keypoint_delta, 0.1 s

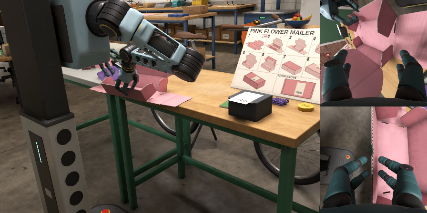R -184 405 1350, -23 83 52, 60 -30 74, 23, tips 19 -21 130, 19 18 130, -19 19 130, -19 -18 130. L -266 336 1564, 66 62 -44, -42 78 47, 112, tips 19 65 131, 19 -65 131, -19 -65 131, -19 65 131. Base. Camera 1282, -3 35 94, 100 7 0

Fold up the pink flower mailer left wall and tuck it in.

R498513510503498503498500497t500503501i500498502m500498502r500502502 L500500500t500500500i500501500m500500500r500500500 B500500500
